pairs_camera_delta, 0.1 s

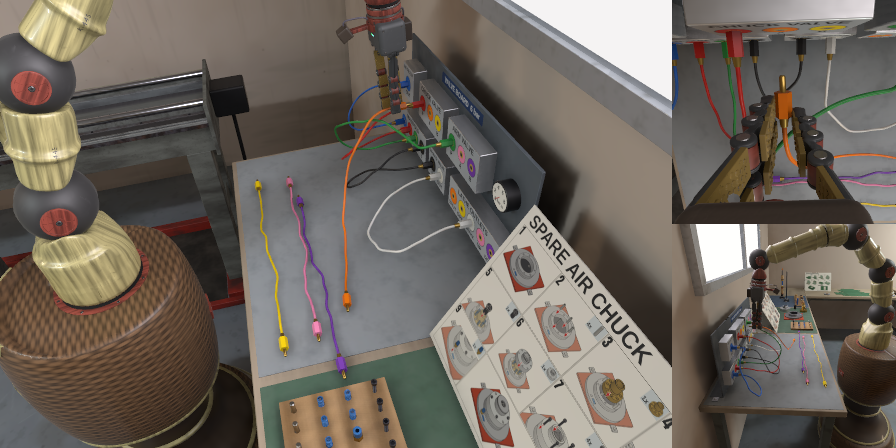R 120 -256 1025, 17 72 67, 22 64 -74, 14. Base. Camera 1506, -9 -74 -66

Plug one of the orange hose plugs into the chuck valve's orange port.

position x=+24 y=+15 z=+19 rotation rx=+0.2 ry=+0.3 rz=-0.4 grip=-14 | base forward=+0 left=+0 turn_left=+0.0
